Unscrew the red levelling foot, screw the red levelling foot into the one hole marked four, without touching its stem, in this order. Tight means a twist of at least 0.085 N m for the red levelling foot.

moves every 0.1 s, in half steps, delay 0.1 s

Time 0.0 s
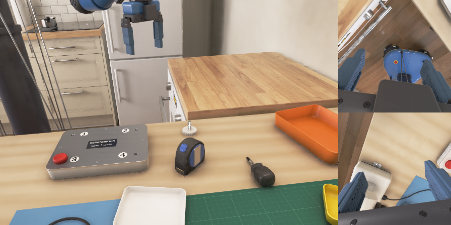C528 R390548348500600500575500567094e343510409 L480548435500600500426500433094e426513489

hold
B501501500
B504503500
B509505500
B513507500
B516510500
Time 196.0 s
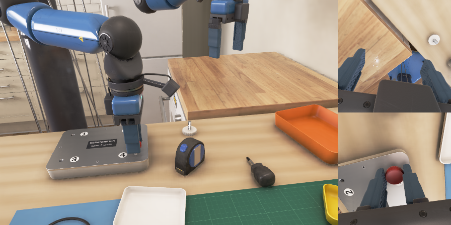C528 R477583364500600500491500400029e411512407 L537548419500600500426500433094e483513472

hold
hold
R498498500500500500500
hold
hold
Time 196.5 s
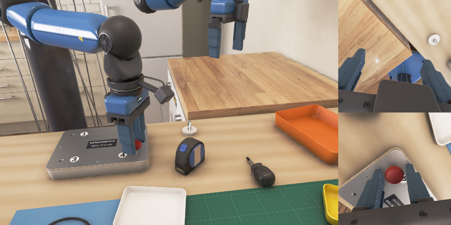C528 R477583363500600500464500407037e411512407 L537548419500600500426500433094e483513472

hold
hold
hold
R502500502
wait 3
R498500500500454500500
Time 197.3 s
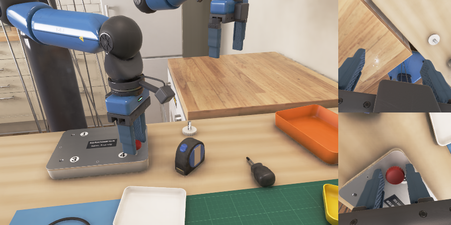C528 R477583364500600500464500407037e411512407 L537548419500600500426500433094e483513472

R498498500500408500500
R500498500500394500500
R500500500500392500500
R500500500500392500500
R500498500500392500500
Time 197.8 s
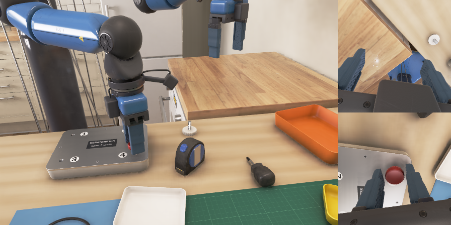C528 R477583364500600500549500413037e411512407 L537548419500600500426500433094e483513472

R500498500500392500500
R498500500500392500500
R498500500500392500500
R500498500500394500500
R500498500500394500500
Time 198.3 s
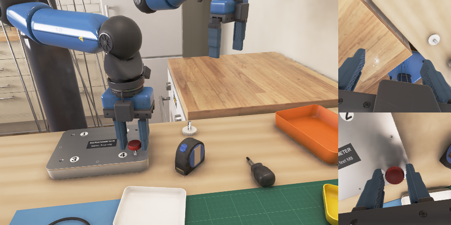C528 R477583364500600500600500499037e411512407 L537548419500600500426500433094e483513472

R500500500500392500500
R500500500500392500500
R500498500500392500500
R498498502500392500500
R498500502500392500500
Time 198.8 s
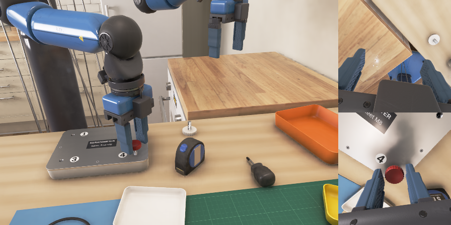C528 R477583364500600500552500586037e411512407 L537548419500600500426500433094e483513472

R500500500500392500500
R500498500500392500500
R500498500500392500500
R500500500500392500500
R500500500500392500500
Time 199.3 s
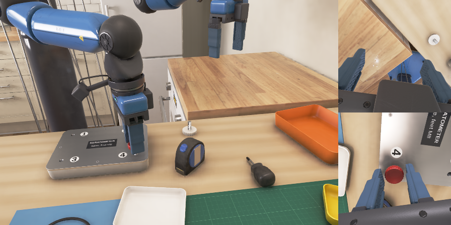C528 R477583364500600501452499588037e411512407 L537548419500600500426500433094e483513472

R500500500500392500500
R500498500500392498500
R498498500500392498500
R498500500500394500500
R500500500500394500495
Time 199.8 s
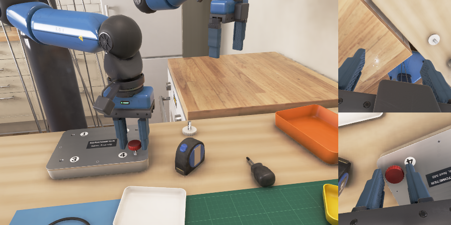C528 R477583364500600501400500502037e411512407 L537548419500600500426500433094e483513472

R500498500500392500500
R500498500500398500495
R500498500500438500500
hold
R500500502500498498495
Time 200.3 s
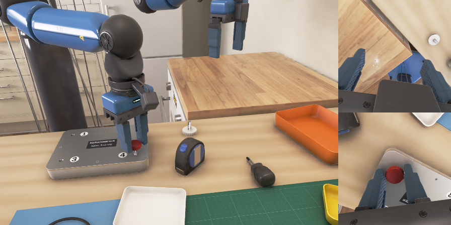C528 R477583364500600500428500430032e411511407 L537548419500600500426500433094e483513472

hold
R500500502500500500495
hold
R500500500500500500495
hold
R500500500500500500504
R500500502500508500500
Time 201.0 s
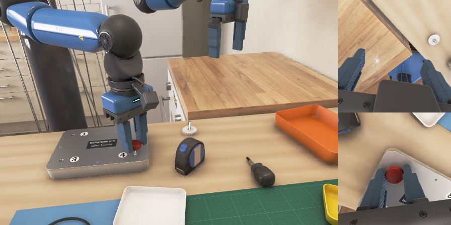C528 R477582364500600500429500430029e411512407 L537548419500600500426500433094e483513472

R500500502500546500500
R500500502500588500500
R500500502500606500500
R500500502500606500500
R500500502500606500500
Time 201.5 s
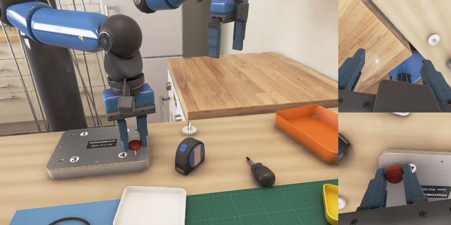C528 R477583363500600500402500479029e411512407 L537548418500600500426500433094e483513472

R500500502500608500500
R500500502500608500500
R500500502500608500500
R500500502500608500500
R500500502500608500500
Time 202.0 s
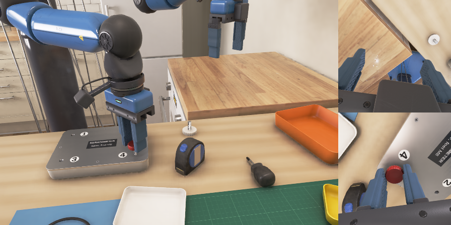C528 R477583364500600500432500574029e411512407 L537548418500600500426500433094e483513472

R500500502500608500500
R500500502500608500500
R500500500500608500500
R500500500500608500500
R500500500500608500500
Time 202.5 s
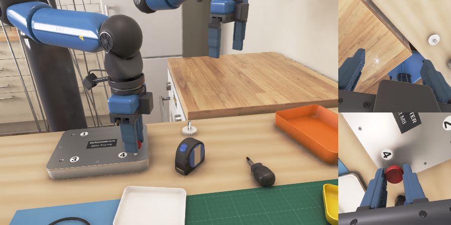C528 R477583364500600500530500595029e411512407 L537548419500600500426500433094e483513472

R500500500500608500500
R500500500500608500500
R500500500500608500500
R500502500500608500500
R500502500500608500500
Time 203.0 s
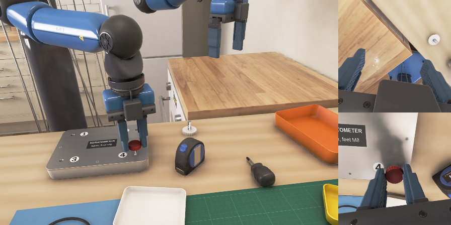C528 R477583364500600500598500522029e411511407 L537548419500600500426500433094e483513472

R500502500500608500500
R500502500500608500500
R500502500500608500500
R500502500500608500500
R500502500500608500500
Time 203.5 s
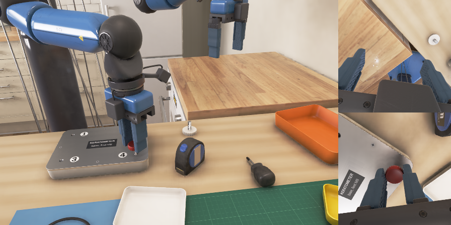C528 R477583364500600501568500426029e411511407 L537548419500600500426500433094e483513472

R500502500500608500500
R500502500500606500500
R500502500500600500510
R500502500500562500508
R500500500500520500500
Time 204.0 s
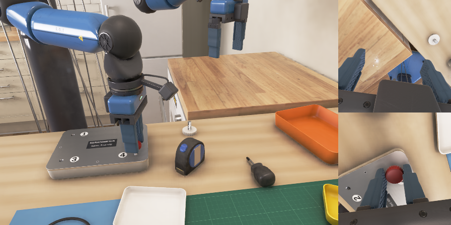C528 R477583364500600500473500404029e411512407 L537547419500600500426500433094e483513472

hold
hold
hold
R498500502
hold
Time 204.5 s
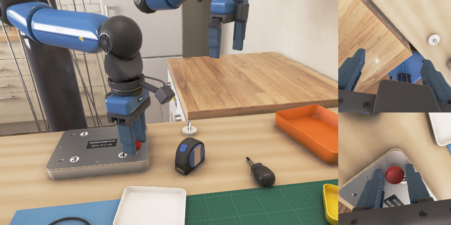C528 R477583363500600500464500407037e411512407 L537548419500600500426500433094e483513472

hold
hold
R500498500500454500500
R500498500500408500500
R500500500500394500500
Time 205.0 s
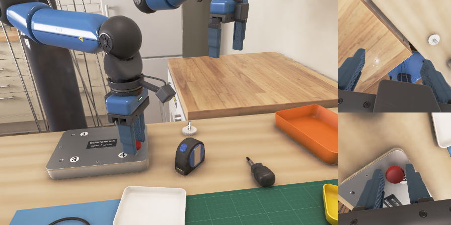C528 R477583364500600500479500402037e411512407 L537548419500600500426500433094e483513472

R500500500500392500500
R500500500500392500500
R500500500500392500500
R500500500500392500500
R498498500500392500500
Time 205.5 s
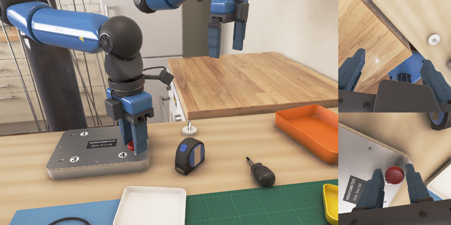C528 R477583364500600500573500432037e411512407 L537548419500600500426500433094e483513472

R498498500500392500500
R500500500500392500500
R500500500500392500500
R500500500500392500500
R500500500500392500500
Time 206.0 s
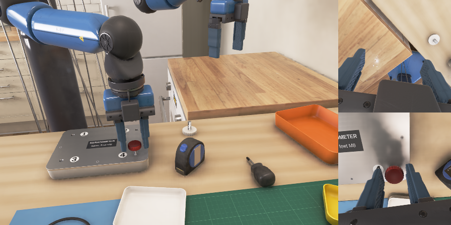C528 R477583364500600500596500529037e411512407 L537548419500600500426500433094e483513472

R500498500500392500500
R498498500500392500500
R498500500500394500500
R500500500500394500500
R500500500500392500500
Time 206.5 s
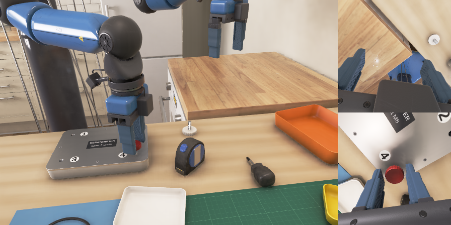C528 R477583364500600500523500597037e411512407 L537548419500600500426500433094e483513472

R500500502500392500500
R500500502500392500500
R500498500500392500500
R498498500500392500500
R498500500500392500500
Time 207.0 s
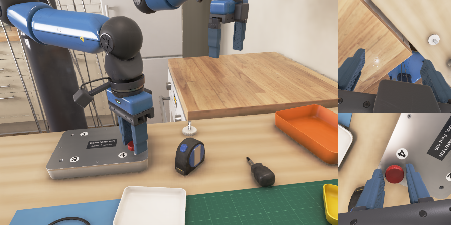C528 R477583364500600500427500568037e411511407 L537548419500600500426500433094e483513472

R500500500500392500500
R500498500500392498500
R500498500500394498495
R500500500500394500500
R500500500500400500495
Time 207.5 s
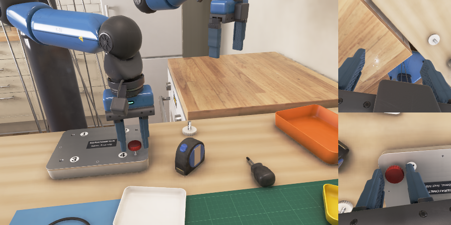C528 R477583364500600500404500471037e411512407 L537548419500600500426500433094e483513472

R500500500500438500500
hold
R498498500500498500495
hold
R498498502500500500495
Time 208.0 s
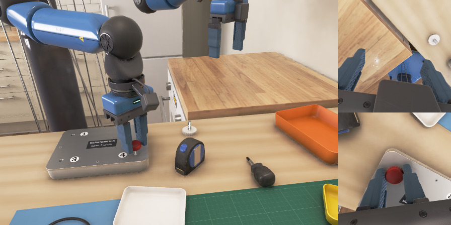C528 R477583363500600500429500430029e411512407 L537548419500600500426500433094e483513472

hold
R500498502500500500495
hold
R498498502500500500504
hold
R498498502500508500500
R498500502500546500500
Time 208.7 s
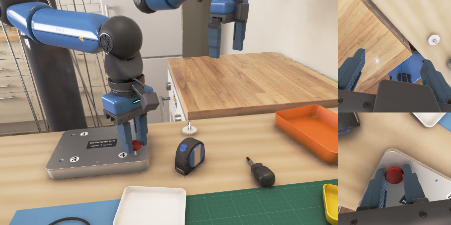C528 R477583363500600500429500430029e411512407 L537548418500600500426500433094e483513472

R498500502500588500500
R498500502500606500500
R500500502500608500500
R500500502500608500500
R500500502500608500500
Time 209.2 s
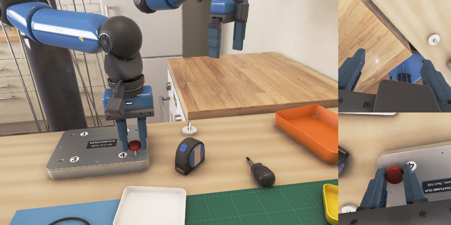C528 R477583363500600500400500499029e411512407 L537548418500600500426500433094e483513472

R500500502500608500500
R500500502500608500500
R500500502500608500500
R500500502500608500500
R500500502500608500500
